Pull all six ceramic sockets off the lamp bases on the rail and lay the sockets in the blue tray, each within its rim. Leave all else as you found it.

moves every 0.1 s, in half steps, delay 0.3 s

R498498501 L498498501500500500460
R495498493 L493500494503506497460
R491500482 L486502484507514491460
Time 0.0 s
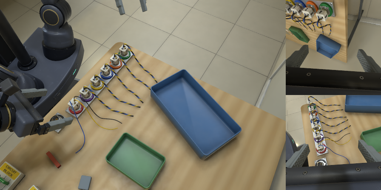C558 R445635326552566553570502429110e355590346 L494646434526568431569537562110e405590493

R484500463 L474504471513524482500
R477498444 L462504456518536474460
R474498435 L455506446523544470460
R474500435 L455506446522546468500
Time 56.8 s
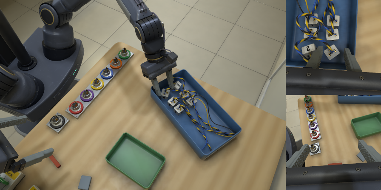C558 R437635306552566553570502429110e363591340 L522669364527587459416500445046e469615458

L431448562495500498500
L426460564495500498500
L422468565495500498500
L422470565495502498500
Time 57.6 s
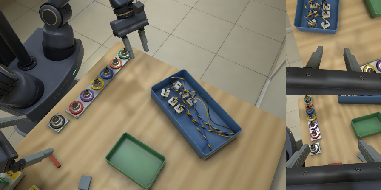C558 R437635306552566554570502429110e363591340 L495646387531583453416500446046e440596487

L492496507
L499498503
hold
hold
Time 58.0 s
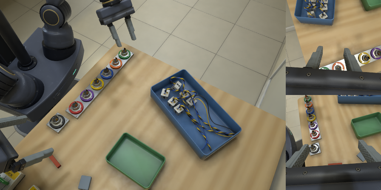C558 R437635306552566553570502429110e364591340 L488644393532582452416501446046e432593489

hold
hold
hold
hold
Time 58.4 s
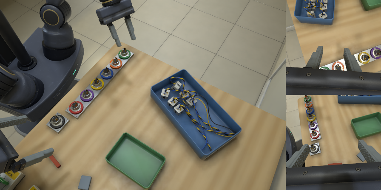C558 R437635306552566553570502429110e363591340 L488644393531582452416501446046e432593489

hold
hold
hold
hold
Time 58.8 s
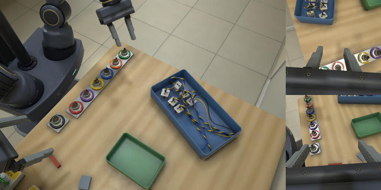C558 R437635306552566553570502429110e363591340 L489643393531582452416501446046e432593489

done
